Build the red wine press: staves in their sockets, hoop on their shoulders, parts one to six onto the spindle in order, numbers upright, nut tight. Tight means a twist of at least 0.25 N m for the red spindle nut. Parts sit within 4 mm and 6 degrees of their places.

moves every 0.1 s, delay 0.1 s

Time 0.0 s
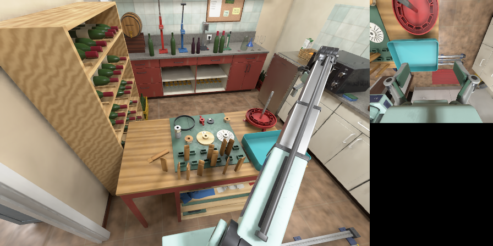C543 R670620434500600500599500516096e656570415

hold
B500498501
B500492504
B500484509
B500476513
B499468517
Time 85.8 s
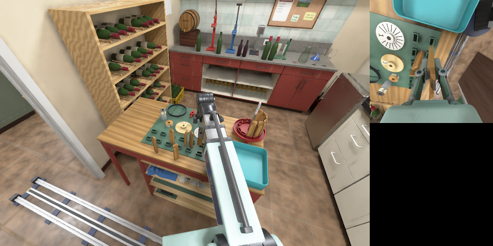C543 R526654391499600500493500400013e527603365

R565496550500506499500
R565496549501506499500
R566496549501506499500
R566496548501505499500
R567496548500505500500
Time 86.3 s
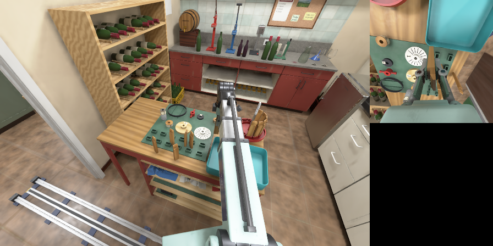C543 R551653410500600500485500401013e549601386

R567496547500506500500
R567496546500506500500
R567496545500506499500
R568496543500506499500
R570496542500506499500
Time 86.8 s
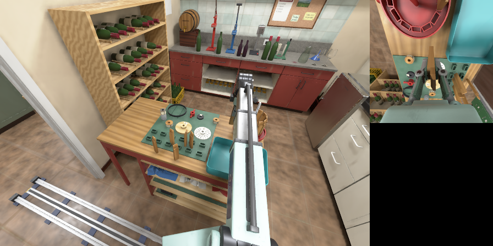C543 R582651432500600500476500403013e574598406

R571496540501505500500
R572498536501505500500
R570501531500505500500
R560513522500505499500
R546526514
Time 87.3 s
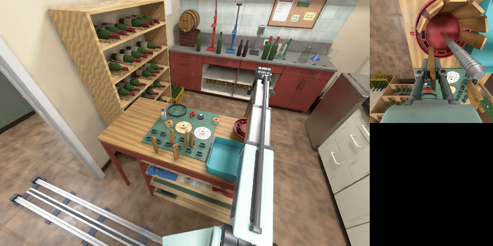C543 R612650448500600500468500405013e601597423

R528531506
R513527502500501500500
R505516501
R501508500
hold
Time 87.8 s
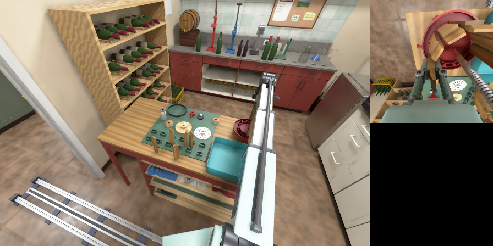C543 R622660450500600500466500406013e612606428

hold
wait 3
R500503500
R500507500
R500512500
R500515500
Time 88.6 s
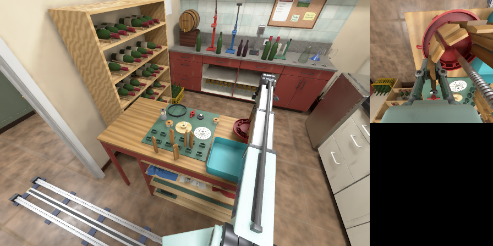C543 R622662450500600500466500406013e612607428

R500516500
R500515500
R500511500
R500507500
R500504500
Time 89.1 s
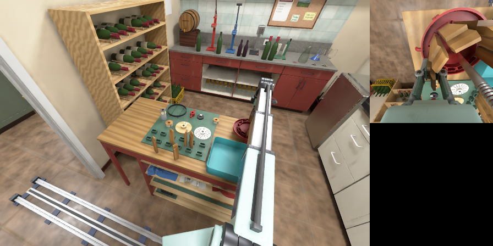C543 R622668450500600500466500406013e612612428

hold
hold
hold
R500501500500500500517
hold
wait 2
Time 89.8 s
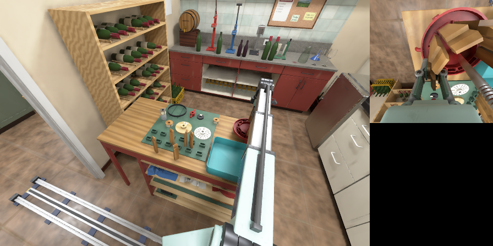C543 R622668450500600500466500406017e612613428

hold
hold
R500499500
R500493500
R500484500
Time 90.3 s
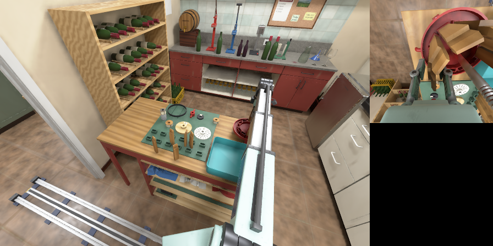C543 R622668450500600500466500406030e612613427

R500467500
R498453500500499500500
R490447498500496500500
R479451495500492500500
R461467491500485500500
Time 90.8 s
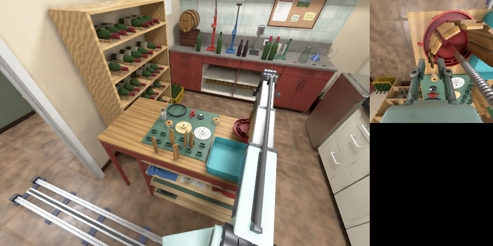C543 R620653450500600500468500405030e611601427

R446482487500479500491
R433494484500475500500
R427500482500472500500
R425503481500471500500
R425504481500471500500
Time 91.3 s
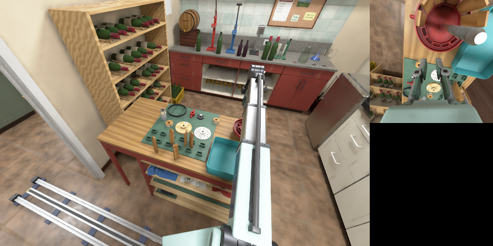C543 R595646444500600501500501400021e591594421

R425504481499471500500
R425504480499471500500
R425504479500471501500
R425504478500471501500
R425504477500471501500
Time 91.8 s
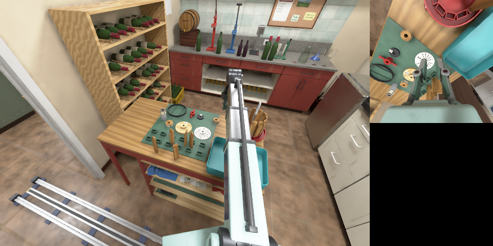C543 R563648435500600500542500409021e563596412

R426504477500471500500
R426504475500471500500
R427503474500471500500
R428503472499471501500
R429504470499471501500
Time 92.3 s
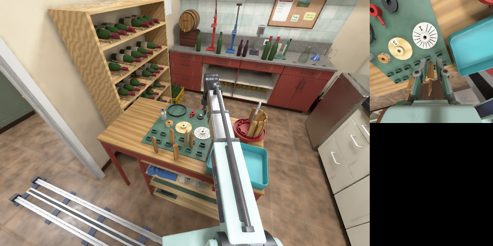C543 R532649425501600501576500435021e535597401

R432506467500472501500
R437510465500474501500
R451521468500478500500
R466531474500484500500
R481533483500490500500
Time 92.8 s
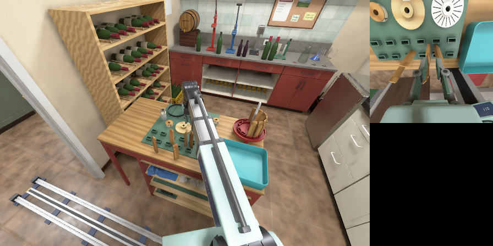C543 R506654411500600501595500468021e512601388

R491527491
R497516497
hold
R500502500
hold
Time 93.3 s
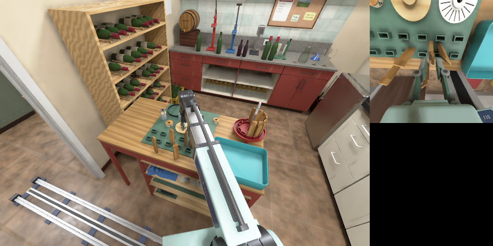C543 R502663408500600501597500474021e508609384

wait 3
R500506500
R500514500
R500524500
R500529500
R500528501
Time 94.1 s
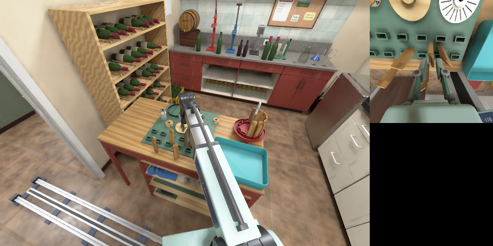C543 R503667408500600501597500474021e508613384

R500523500
R500515500
R500510500
hold
hold
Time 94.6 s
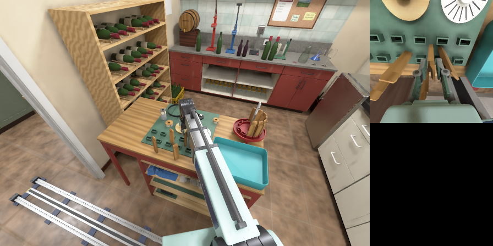C543 R503676408500600501597500474021e508620384

hold
R500500500500500500479
hold
hold
hold
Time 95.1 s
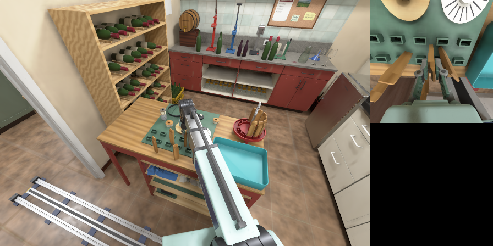C543 R503677408500600501597500474013e508621384

hold
hold
hold
hold
hold
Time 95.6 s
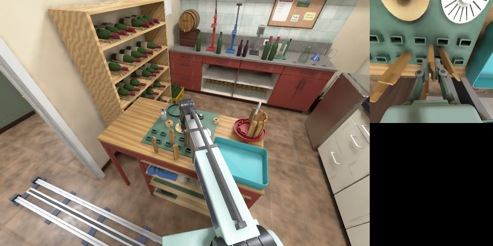C543 R503677408500600501597500474013e508621384

hold
hold
hold
hold
R500493500
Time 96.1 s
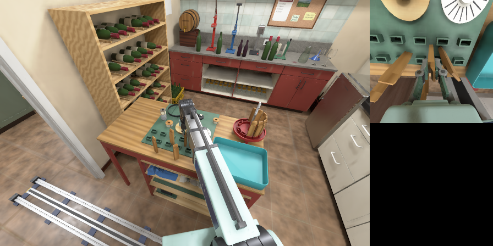C543 R503677408500600501597500474013e508621384

R500484500
R500466501500501500500
R501451503
R505440512500504500500
R512439523499507500500
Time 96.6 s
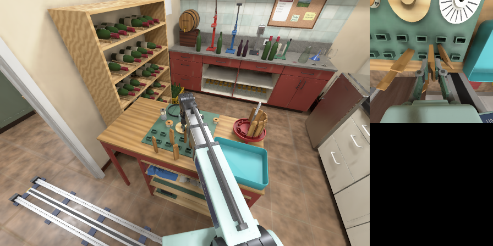C543 R503665409500600501596500473013e508613384

R525449536499512500500
R538463544499516500500
R551480546500519500500
R561493544500520500500
R567501539501521500500
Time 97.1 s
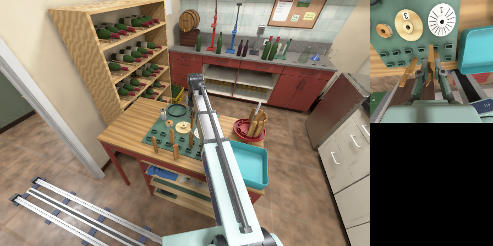C543 R514648423500600500590500457013e517596399

R571504534501521500500
R573505529501521500500
R574505525500521499500
R575505523500520499500
R575505521500520499500
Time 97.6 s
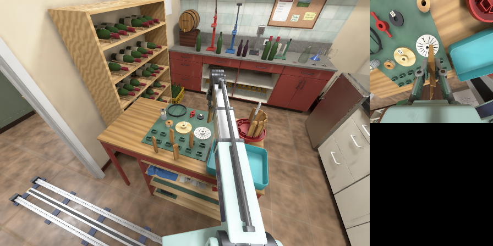C543 R546649438499600500571501430013e543596412

R576505519500521500500
R576505517500521500500
R577505515500521500500
R577504514500521499500
R577504513500521499500
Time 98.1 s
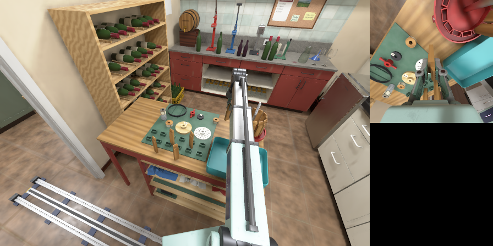C543 R579651446499600500546500411013e571598421

R576504512500520499500
R569505510500518499500
R558506508500515499500
R540509505500511500500
R523511503
